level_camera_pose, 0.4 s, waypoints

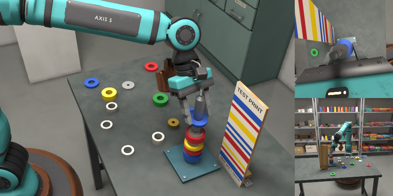R 140 617 629, 24 88 -41, -86 -1 -52, 53. Camera 812, 0 66 75, 100 -1 0
R535654407524588459414499448053

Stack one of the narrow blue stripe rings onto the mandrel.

R535664407524588460414500448073
